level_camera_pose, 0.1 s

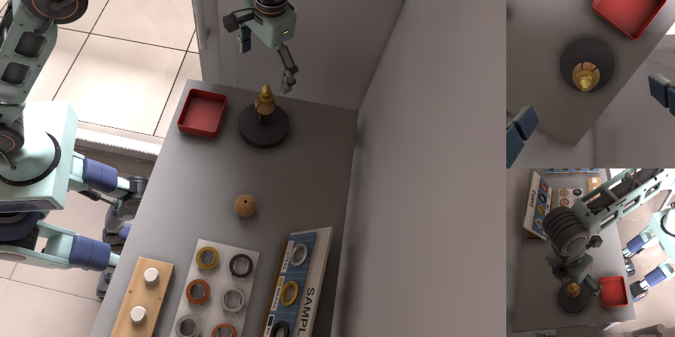R 42 725 630, -1 100 0, -60 0 80, 138. Camera 952, 2 89 46, 100 -2 0
R510681408499600500440500580138

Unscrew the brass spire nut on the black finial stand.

R511682407499600500439500579098
